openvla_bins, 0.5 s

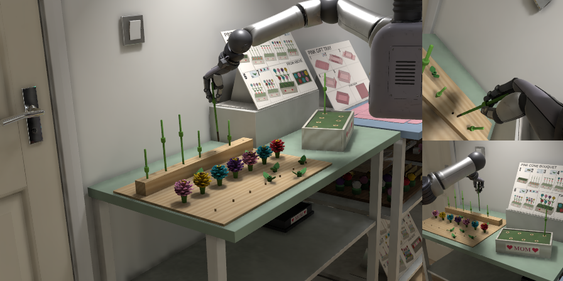R 10 -129 1679, 5 96 28, -77 -14 62, 6, tips 13 28 104, 21 48 106, 6 45 105, -8 35 50. Base. Camera 1311, -5 -96 -27

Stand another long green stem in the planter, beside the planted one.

190 73 159 127 115 125 0 128 128 128 127 127 128 128 128 128 128 128 128 128 128 128
